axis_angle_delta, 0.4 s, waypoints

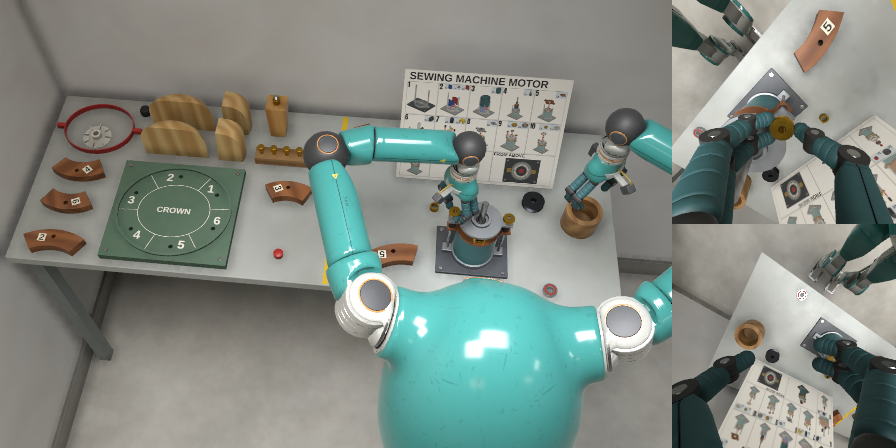R 407 -222 309, 0 0 -100, -58 81 0, 60, tips 0 -39 138, 12 38 139, -12 38 139. L 415 58 192, 0 0 -100, 73 69 0, 19, tips 0 18 145, 12 -19 147, -12 -17 146. Base. Camera -562 209 1668, 52 7 -85, 12 -99 -1

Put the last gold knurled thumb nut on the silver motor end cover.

right position: 0.0 0.0 0.0; gripper: 6.0; thumb: 0.0 0.0 0.0; index: 0.0 0.0 0.0; middle: 0.0 0.0 0.0
left position: -0.1 0.0 -1.0; rotation: 0.99 0.08 0.12 0.3; gripper: 0.4; thumb: 0.0 -0.9 -0.3; index: 0.0 0.8 -0.3; middle: 0.0 0.6 -0.2
base: 0.0 0.0 0.0
